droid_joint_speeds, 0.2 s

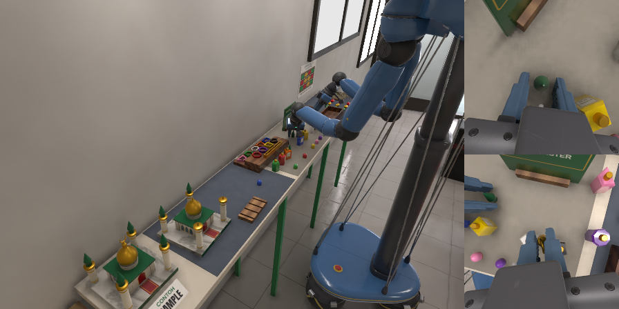R joints 15 -8 124 17 -92 -34, 458 -247 124, 45 19 -87, 39 -92 0, 13. L joints -29 13 80 17 -69 -37, 513 -100 20, 23 -44 -87, -89 -45 0, 34. Torso joints 766. Base. Camera -18 1337 754, 48 -72 -50, -84 -55 -1

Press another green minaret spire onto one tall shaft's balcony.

[0.00, 0.00, 0.00, 0.00, 0.00, 0.00, 1.00, 0.00, 0.01, -0.02, 0.00, 0.01, -0.01, 1.00, 0.000, 0.000, 0.000, 0.00]
